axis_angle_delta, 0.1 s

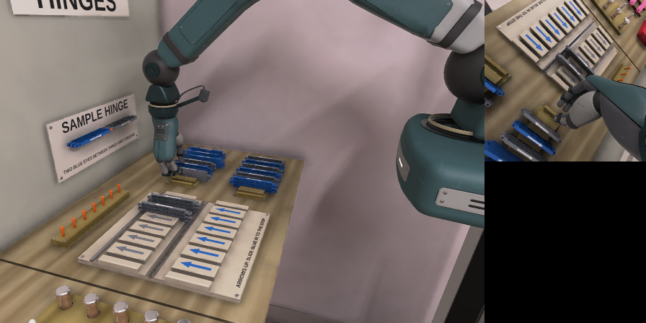R 628 36 74, 8 -60 -80, -11 79 -60, 13, tips 15 32 125, 24 61 125, 6 61 125. Base. Camera 215 647 414, 34 -85 -41, -92 -39 4

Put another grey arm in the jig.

position: 1.3 -3.8 -0.4; rotation: 0.21 -0.56 0.80 0.1; gripper: 1.3; thumb: 0.0 0.0 0.0; index: 0.0 0.0 0.0; middle: 0.0 0.1 0.0
base: 0.0 0.0 0.0
